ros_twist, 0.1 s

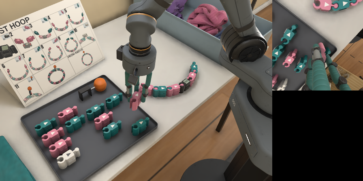R 453 -118 121, 1 0 -100, -87 -49 -1, 37. Base. Camera 493 463 766, -4 -68 -73, -100 3 3

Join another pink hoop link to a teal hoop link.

twist: {linear: {x: -0.195, y: -0.219, z: -0.008}, angular: {x: -0.06, y: -0.02, z: 0.45}}
gripper: {position: 0.025}
cmd_vel: {linear: {x: 0.000, y: 0.000}, angular: {z: 0.00}}
